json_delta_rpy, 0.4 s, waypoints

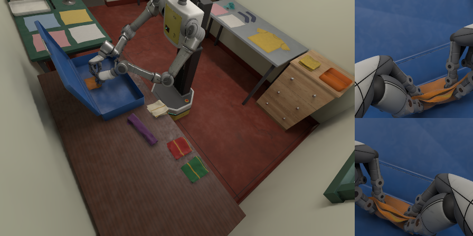R 769 -33 827, 28 37 -88, 95 3 32, 0, tips 16 37 136, 26 53 135, 7 55 136, -11 46 63. L 768 48 828, 31 -35 -88, -95 -3 -32, 0, tips 17 -40 136, 27 -54 136, 8 -55 136, -11 -46 61. Base. Camera 874 1030 1776, -39 -38 -84, -82 55 14

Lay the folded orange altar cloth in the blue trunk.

{"right": {"position": {"x": -19.6, "y": -1.4, "z": -14.8}, "rotation": {"roll": -0.1, "pitch": 1.1, "yaw": 0.0}, "thumb": {"thumb_x": 2.0, "thumb_y": 14.0, "thumb_z": -3.2}, "index": {"index_x": -1.2, "index_y": -3.8, "index_z": -1.6}, "middle": {"middle_x": -0.4, "middle_y": -6.0, "middle_z": -3.1}, "ring": {"ring_x": 0.0, "ring_y": -0.1, "ring_z": -0.6}}, "left": {"position": {"x": -19.7, "y": -1.1, "z": -15.1}, "rotation": {"roll": -0.1, "pitch": 1.4, "yaw": 0.0}, "thumb": {"thumb_x": 1.9, "thumb_y": -19.3, "thumb_z": -6.2}, "index": {"index_x": -3.5, "index_y": 9.4, "index_z": -3.2}, "middle": {"middle_x": -2.5, "middle_y": 8.6, "middle_z": -3.8}, "ring": {"ring_x": 0.0, "ring_y": 0.0, "ring_z": -0.1}}, "base": {"forward": 0.0, "left": 0.1, "turn_left": 0.0}}
